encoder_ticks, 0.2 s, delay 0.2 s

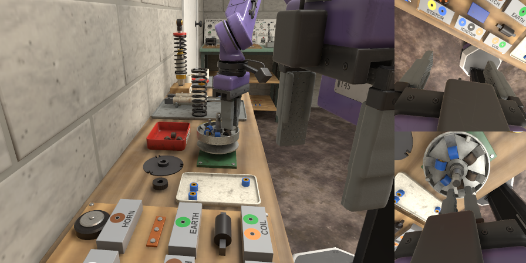R joints 151 19 34 124 -27 -57 118, 393 -116 102, 0 0 -100, -73 -69 0, 18. L joints 155 60 40 106 -23 -114 71, 451 329 241, 0 1 -100, 0 -100 -1, 94. Torso joints 603. Base. Camera 592 517 352, -16 -91 -38, -98 18 -1
3770,2269,2438,3454,1740,1394,3387,18,3816,2732,2503,3252,1784,746,2853,94,603,0,0,2048

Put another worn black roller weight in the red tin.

3747,2255,2425,3455,1712,1431,3379,18,3817,2732,2503,3252,1784,746,2853,94,603,0,0,2048
